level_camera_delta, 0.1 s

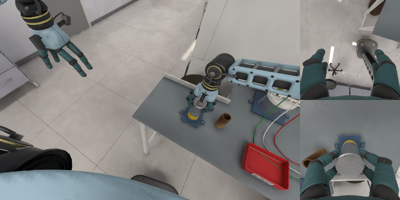R 218 497 322, 0 100 1, -83 0 55, 39, tips 20 -27 129, 19 28 130, -19 27 130, -19 -28 130. L -276 298 352, 0 100 0, 96 0 -29, 112, tips 19 66 131, 19 -66 131, -19 -66 131, -19 66 131. Base. Camera 614, 0 82 58, 100 0 0

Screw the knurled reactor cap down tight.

R499498500500500500499t500498500i500502500m500502500r500498500 L500500500500500500500 B500500500
